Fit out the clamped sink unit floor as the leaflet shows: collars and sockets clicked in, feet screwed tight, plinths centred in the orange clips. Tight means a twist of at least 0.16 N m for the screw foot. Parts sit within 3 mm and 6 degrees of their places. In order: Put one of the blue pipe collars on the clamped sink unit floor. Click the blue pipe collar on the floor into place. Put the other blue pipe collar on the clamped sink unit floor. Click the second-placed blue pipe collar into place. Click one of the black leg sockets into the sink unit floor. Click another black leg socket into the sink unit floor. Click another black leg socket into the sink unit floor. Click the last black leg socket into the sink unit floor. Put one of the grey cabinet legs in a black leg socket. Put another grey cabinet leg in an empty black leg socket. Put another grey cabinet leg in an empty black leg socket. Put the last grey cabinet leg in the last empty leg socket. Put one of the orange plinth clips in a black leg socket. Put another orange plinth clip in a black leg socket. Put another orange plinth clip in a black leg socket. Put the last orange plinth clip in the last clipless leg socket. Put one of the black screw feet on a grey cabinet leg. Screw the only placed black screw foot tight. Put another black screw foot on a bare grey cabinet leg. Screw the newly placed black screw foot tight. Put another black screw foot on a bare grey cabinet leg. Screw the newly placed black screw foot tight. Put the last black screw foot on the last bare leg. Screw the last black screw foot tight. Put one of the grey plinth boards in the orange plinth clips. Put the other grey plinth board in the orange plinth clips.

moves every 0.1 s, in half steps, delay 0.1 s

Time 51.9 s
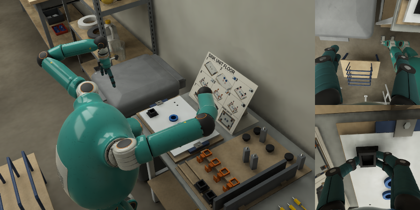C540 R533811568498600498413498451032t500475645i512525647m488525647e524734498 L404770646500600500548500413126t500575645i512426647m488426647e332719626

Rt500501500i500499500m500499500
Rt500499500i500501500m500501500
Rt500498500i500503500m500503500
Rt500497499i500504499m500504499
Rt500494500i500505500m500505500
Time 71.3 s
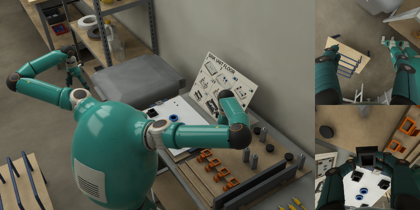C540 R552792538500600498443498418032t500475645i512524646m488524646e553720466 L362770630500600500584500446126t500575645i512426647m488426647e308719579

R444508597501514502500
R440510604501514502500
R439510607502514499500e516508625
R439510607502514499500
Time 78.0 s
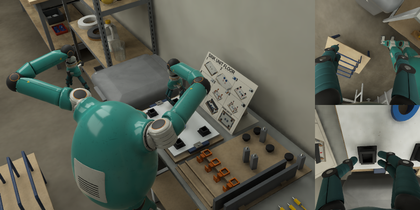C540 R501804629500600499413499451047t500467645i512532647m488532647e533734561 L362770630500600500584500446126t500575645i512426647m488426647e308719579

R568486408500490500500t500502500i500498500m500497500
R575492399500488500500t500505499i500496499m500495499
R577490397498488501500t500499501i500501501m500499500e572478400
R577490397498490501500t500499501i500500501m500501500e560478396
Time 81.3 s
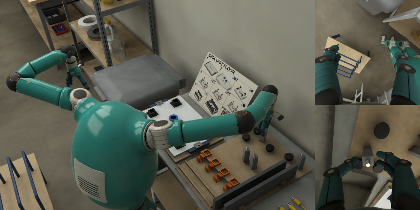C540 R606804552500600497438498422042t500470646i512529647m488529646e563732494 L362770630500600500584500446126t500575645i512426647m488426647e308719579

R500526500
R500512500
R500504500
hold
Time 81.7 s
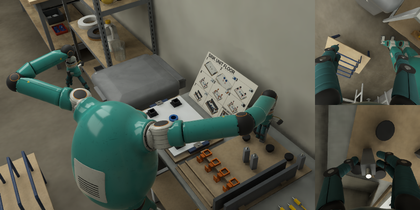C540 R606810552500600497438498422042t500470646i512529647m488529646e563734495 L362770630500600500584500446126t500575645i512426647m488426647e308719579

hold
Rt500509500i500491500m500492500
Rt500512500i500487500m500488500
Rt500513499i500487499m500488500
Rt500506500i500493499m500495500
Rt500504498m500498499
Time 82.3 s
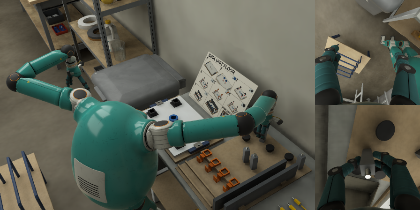C540 R606810552500600497438498422023t500479646i512519647m488520647e563734495 L362770630500600500584500446126t500575645i512426647m488426647e308719579

Rt500513495i500489496m500491497
Rt500521490i500483493m500484494
Rt500523489i500481492m500482493
Rt500523489i500481492m500482493
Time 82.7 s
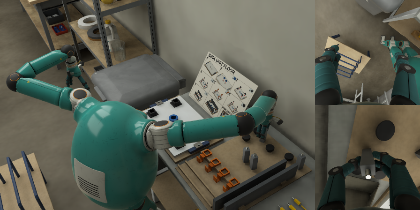C540 R606810552500600497438498422020t500481645i512518647m488519647e563734495 L362770630500600500584500446126t500575645i512426647m488426647e308719579

Rt500522490
hold
hold
R500486500
R500468500
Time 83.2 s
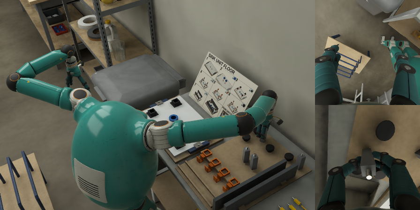C540 R606810552500600497438498422020t500481645i512518647m488519646e563734495 L362770630500600500584500446126t500575645i512426647m488426647e308719579

R500440500
R492420502
R457424511500504500500
R416442520500508500500
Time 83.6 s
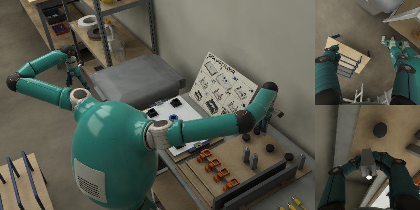C540 R602795553500600498437498422020t500481645i512518647m488519646e562728492 L362770630500600500584500446126t500575645i512426647m488426647e308719579

R389470526500508500500e492472473
R378490532501510502500e493478485
R374500539499510503500
R377500549499510503500
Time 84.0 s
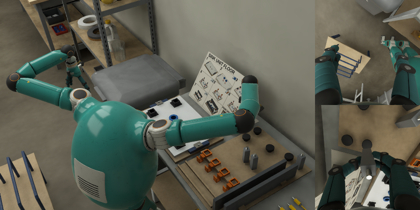C540 R580791558500600498432499427020t500481645i512518647m488519646e561724488 L362770630500600500584500446126t500575645i512426647m488426647e308719579

R383502562501512502500
R390502570501512502500
R395502581501510502500e500498582
R402500589501510502500
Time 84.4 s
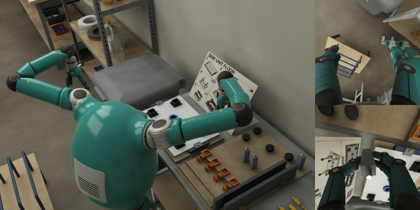C540 R555791572500600498426498432020t500481645i512518647m488519646e561724497 L362770630499600500584500446126t500575645i512426647m488426647e308719579

R408500594501512502500
R411500597501512502500
R411502597501510502500
R411500597503510501500e458500607
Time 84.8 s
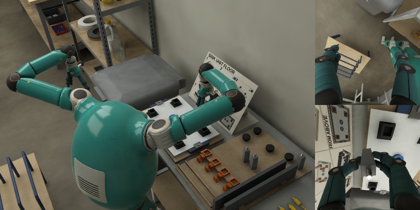C540 R535791592499600498421498439020t500481645i512518647m488519646e558724520 L362770630499600500584500446126t500575645i512426647m488426647e308719579

R411500597502512499500
R411500597502512499500
R412504594500510500500
R414500594503510501500
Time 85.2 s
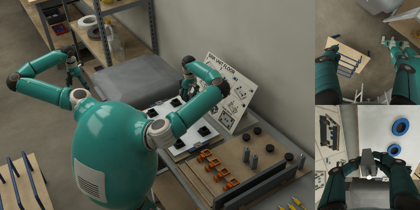C540 R513791616499600498416498446020t500481645i512518647m488519646e543726549 L362770630499600500584500446126t500575645i512426647m488426647e308719579

R422500585503510501500
R436502570502508499500
R459510544
R479516521502502499500
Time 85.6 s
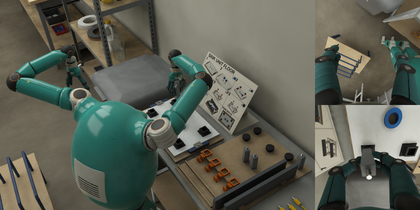C540 R500792630499600498413498451020t500481645i512518647m488519646e530728561 L362770630499600500584500446126t500575645i512426647m488426647e308719579

R494514508
R501510502
hold
R500504500
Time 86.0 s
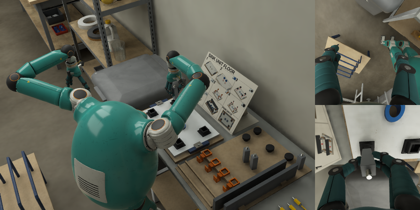C540 R498795632499600499412499452020t500481645i512518647m488519646e527730564 L362770630500600500584500446126t500575645i512426647m488426647e308719579

hold
hold
hold
R500506500499504503500t500522491m500481492
R500514500497506505500
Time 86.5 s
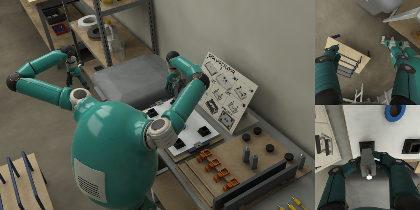C540 R498795632499600499412499452020t500481645i512518647m488519646e527730564 L362770630500600500584500446126t500575645i512426647m488426647e308719579

R500514500497504503500
R501510502
R498510501
R500512500
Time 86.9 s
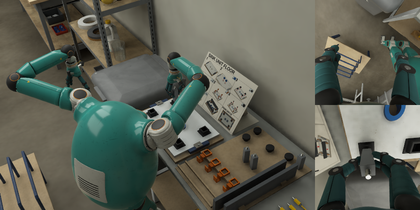C540 R498798632497600497411496454020t500481645i512518647m488518646e527732564 L362770630500600500584500446126t500575645i512426647m488426647e308719579

R500508500
hold
hold
R500508500
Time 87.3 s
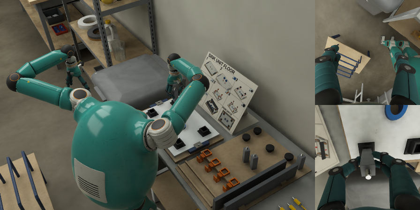C540 R498799632497600497411496454020t500481645i512518647m488518646e527733565 L362770630500600500584500446126t500575645i512426647m488426647e308719579

R500518500
R500520500
R500514500
R500506500
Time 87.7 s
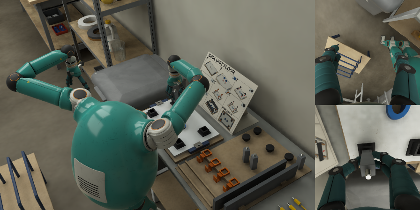C540 R498803632497600497411496454020t500481645i512518647m488518646e527734565 L362770630500600500584500446126t500575645i512426647m488426647e308719579

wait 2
R500504500t500517493i500485495m500486495
Rt500506498i500495498m500495498
Rt500499500i500501500m500501500
Rt500498500i500502500m500502500
Rt500497500i500503500m500503500
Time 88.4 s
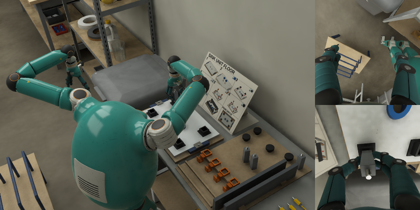C540 R498803632497600498411496454022t500480645i512519647m488520646e527734565 L362770630500600500584500446126t500575645i512426647m488426647e308719579

Rt500496500i500504500m500504500
Rt500492500i500508500m500507500
Rt500494500
Ri500504500
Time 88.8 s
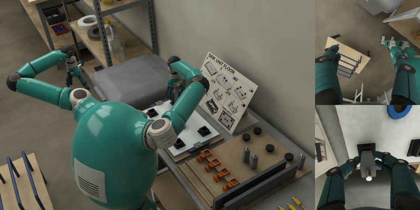C540 R498803632497600497411496454032t500475645i512524647m488524646e527735565 L362770630500600500584500446126t500575645i512426647m488426647e308719579

hold
hold
hold
R500488500
R500474500
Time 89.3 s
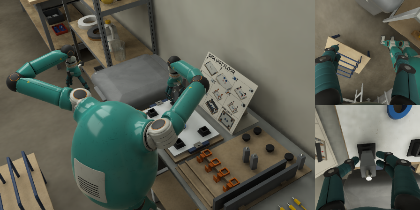C540 R498802632497600497411496454039t500471645i512528647m488528646e527734565 L362770630500600500584500446126t500575645i512426647m488426647e308719579

R500452500
R500434500
R500424500
R500426500
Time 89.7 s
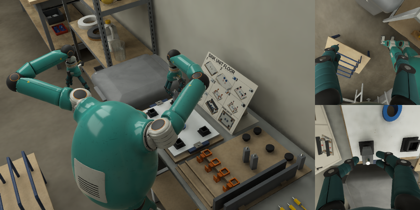C540 R498791632497600498411496454039t500471645i512528647m488528646e527730564 L362770630500600500584500446126t500575645i512426647m488426647e308719579

R500444500
R500466500
R500486500
hold
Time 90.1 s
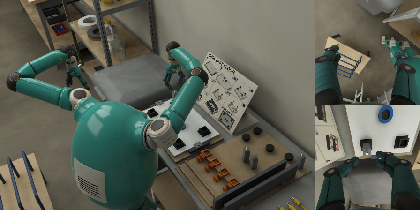C540 R498781632497600498411496454039t500471645i512528647m488528646e526723564 L362770630500600500584500446126t500575645i512426647m488426647e308719579

hold
hold
B499495500
R500500500 B498487499
B498479499
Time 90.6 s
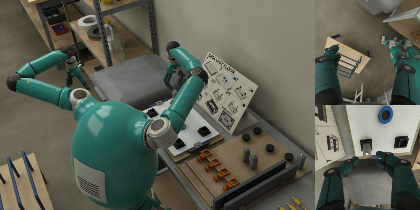C540 R499781632497600497411496454039t500471645i512528647m488528646e526723563 L362771629500600500584500446126t500575645i512426647m488426647e309719578

B498474499
B497472499
B497474499
B498480500
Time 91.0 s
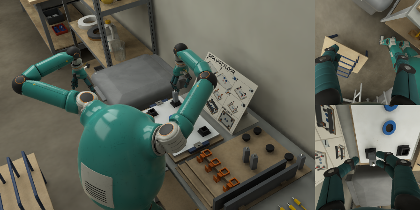C540 R510781623497600497411496455039t500471645i512528647m488528646e537723554 L374770621499600500584500445126t500575645i512426647m488426647e319719571

B499488500
hold
hold
hold
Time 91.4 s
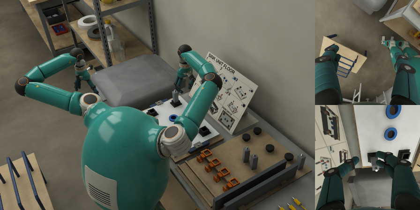C540 R512781621497600498411496455039t500471645i512528647m488528646e539723552 L376770619499600500584501445126t500575645i512426647m488426647e322719568

hold
hold
hold
hold
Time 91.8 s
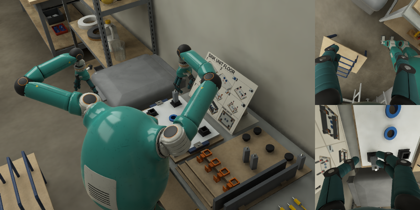C540 R512781621497600497411496455039t500471645i512528647m488528646e539723553 L376770619500600500584500445126t500575645i512426647m488426647e322719569

hold
R507502487500502500500t500499500i500501500m500501500
R519502473500506500500
R533506452500512500500
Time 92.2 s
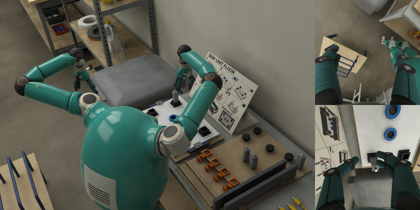C540 R514781619497600498410496456040t500471645i512528647m488529646e542723550 L376770619500600500584500445126t500575645i512426647m488426647e322719569

R544508434500516500500
R557510413500520500500
R565510400499522498500
R570512394497524499500
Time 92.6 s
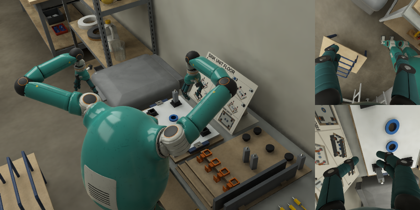C540 R525783601498600499405498470041t500470645i512528647m488529646e558721534 L376770619500600500584500445126t500575645i512426647m488426647e322719569

R571514392498526501500
R571512392498526501500
R569512393498524501500
R569512393499524498500
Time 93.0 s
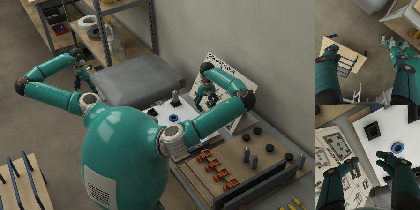C540 R541786578498600499401498488041t500470645i512528647m488529646e570721509 L376770619500600500584500445126t500575645i512426647m488426647e322719569

R571512392499524498500e521494378
R572512394498524501500e511496379
R570512394498526501500e500498380
R569512393499526498500e490500382
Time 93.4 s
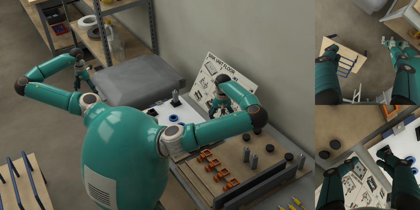C540 R555788557498600499400498505041t500470645i512528647m488529646e573720489 L376770619500600500584500445126t500575645i512426647m488426647e322719569

R569512393499524498500e480498383
R570512394499524498500
R568512397499524498500
R561514408498522501500
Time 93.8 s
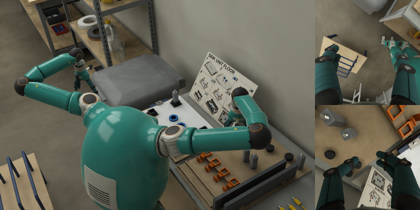C540 R570790534499600500403499524041t500470645i512528647m488529646e570720463 L376770619500600500584500445126t500575645i512426647m488426647e321719569

R552512423500518500500
R531516453499510498500
R514520479499504498500
R505514494
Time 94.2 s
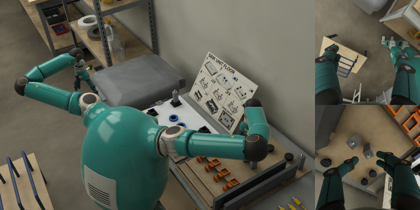C540 R579794520500600500406500534041t500470645i512528647m488529646e563720449 L376770619500600500584500445126t500575645i512426647m488426647e322719569

R502506499
hold
hold
hold
R501504504500506500500
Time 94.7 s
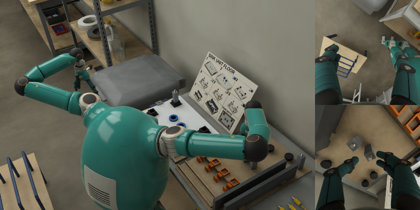C540 R579795519500600500406500534041t500470645i512528647m488529646e563720449 L376770619500600500584500445126t500575645i512426647m488426647e322719569

R502512508500510500500
R503526510500512500500
R501534510500514500500
R502530506500510500500
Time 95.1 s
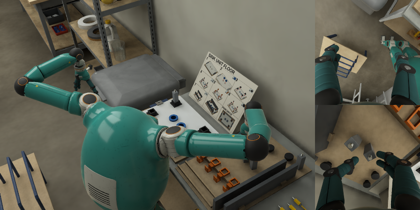C540 R580798521500600500408500540041t500470645i512528647m488529646e564720450 L376770619500600500584500445126t500575645i512426647m488426647e322719569

R501522502
R500512500
hold
R500500500
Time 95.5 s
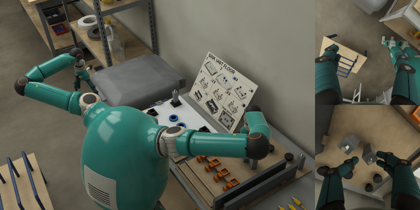C540 R580803522500600500410500544041t500470645i512528647m488529646e566721452 L376770619500600500584500445126t500575645i512426647m488426647e322719569

hold
Rt500504500i500495500m500496500
Rt500511500i500487500m500488500
Rt500512500
Rt500510500i500494499m500489500
Rt500499500i500499499m500495500
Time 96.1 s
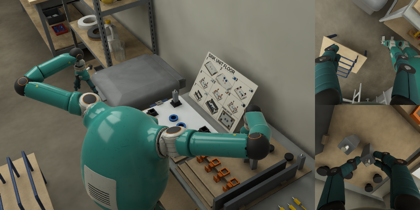C540 R580803522500600500410500544022t500480646i512520647m488519646e566721452 L376770619500600500584500445126t500575645i512426647m488426647e322719569

Rt500504498i500494498m500498499
Rt500513495i500486496m500493497
Rt500518493i500484495m500491496
hold
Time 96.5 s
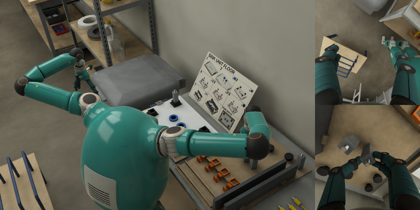C540 R580803522500600500410500544019t500481645i512519647m488515646e566721452 L376770619500600500584500445126t500575645i512426647m488426647e322719569

Ri500483494
hold
hold
R500488500
R500470500
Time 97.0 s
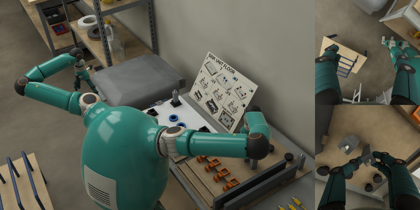C540 R580803522500600500410500544017t500483645i512519647m488514645e566721452 L376770619500600500584500445126t500575645i512426647m488426647e322719569

R500442500
R495422504
R471420522500494500500
R443432545498486501500i500482493m500492497
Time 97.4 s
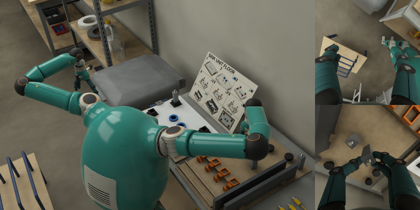C540 R580792522500600500410500544016t500483645i512519647m488514645e564720450 L376770619500600500584500445126t500575645i512426647m488426647e322719569

R418460565498480501500t500518493i500480493m500491497
R405488578501478502500t500516493i500481493m500492497e529498573
R399500580501476502500t500514494i500483494m500494498e528494590
R397500580500476500500e526492603
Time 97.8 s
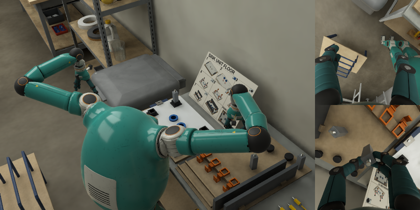C540 R561782537500600500404500529016t500483645i512519647m488513645e570718466 L376770619499600500584500445126t500575645i512426647m488426647e322719569

R399500580500476500500t500514495e520494611
R400502581501476502500e511496622
R400502581501476502500t500514494i500482493e501496625
R397502580501476502500t500513495i500483494e490498629
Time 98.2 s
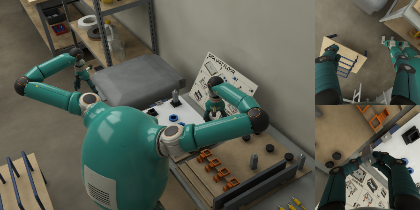C540 R541782552500600499401500513016t500483645i512519647m488513645e572717485 L376770619500600500584500445126t500575645i512426647m488426647e321719569

R397498580501476502500m500495499e477496629
R399500580501476502500e465498628
R399502580501476502500e455500623
R399500580503476501500
